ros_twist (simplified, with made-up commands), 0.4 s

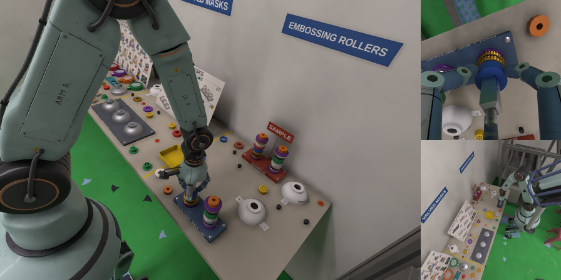R 312 -88 86, 1 0 -100, 75 66 1, 39, tips 0 -27 146, 24 14 146, -24 14 146. Base. Camera 24 -400 678, 57 51 -65, 73 -67 11

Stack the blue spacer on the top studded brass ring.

twist: {linear: {x: 0.000, y: 0.000, z: 0.000}, angular: {x: 0.00, y: 0.00, z: 0.00}}
gripper: {position: 0.059}
thumb: {thumb_x: 0.000, thumb_y: -0.033, thumb_z: 0.003}
index: {index_x: 0.033, index_y: 0.019, index_z: 0.005}
middle: {middle_x: -0.038, middle_y: 0.022, middle_z: 0.004}
cmd_vel: {linear: {x: 0.000, y: 0.000}, angular: {z: 0.000}}
